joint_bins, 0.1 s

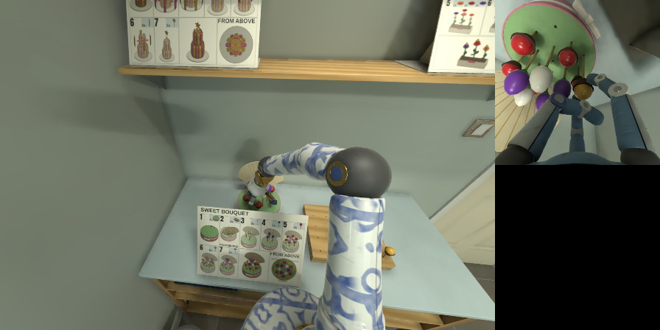R joints 4 33 30 103 -17 30 -75, 559 203 993, 25 22 -94, -32 94 14, 36, tips 0 28 103, 23 12 151, -21 11 151. Torso joints 593. Base. Camera 25 162 1628, 76 10 -64, 12 -99 0

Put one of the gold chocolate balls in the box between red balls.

128 129 127 128 128 127 128 38 128 128 128 128 128 128 128 128 128 128 128 128 128
